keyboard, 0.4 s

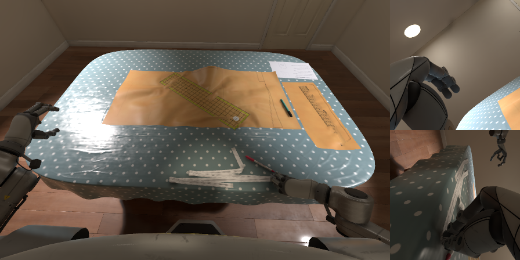R 333 642 229, -13 70 70, -99 -14 -4, 0, tips 18 45 135, 26 56 136, 6 51 135, -11 47 60. L -537 461 389, 2 65 76, -2 76 -65, 64, tips 12 -11 134, 26 -91 135, 7 -91 135, -11 -44 72. Camera 663, 0 80 60, 100 0 0

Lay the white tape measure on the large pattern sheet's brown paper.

R> a8 r18 w1 thumb 0 -4 2 index 1 2 1 middle 1 2 1 L> d1 x1
